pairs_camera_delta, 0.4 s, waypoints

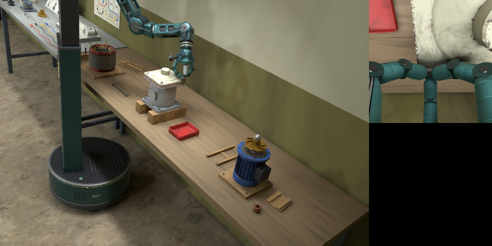R -11 -232 1880, -13 85 51, -12 -53 84, 9, tips 0 -14 136, 10 6 137, -11 6 137. Base. Camera 986, 13 -85 -51

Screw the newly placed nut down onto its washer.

position x=+1 y=+2 z=+0 rotation rx=-6.7 ry=+43.6 rz=+26.4 grip=-9 thumb thumb_x=+0 thumb_y=+4 thumb_z=-2 index index_x=-4 index_y=-2 index_z=-3 middle middle_x=+5 middle_y=-3 middle_z=-4 | base forward=+0 left=+0 turn_left=+0.0
